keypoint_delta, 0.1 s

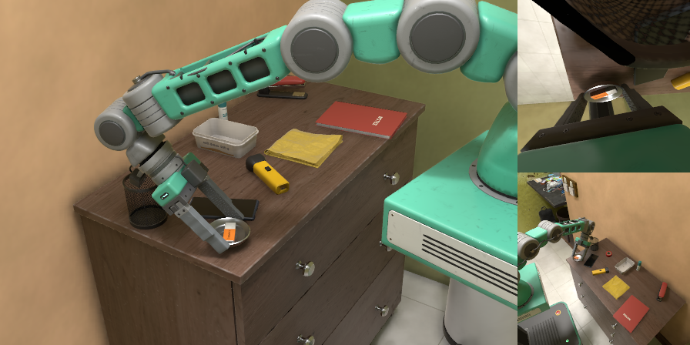R -83 652 906, 64 75 -17, 26 0 97, 77. Camera 1396, -2 51 86, 100 4 0

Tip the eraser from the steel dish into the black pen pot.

R510464498483517514478516495
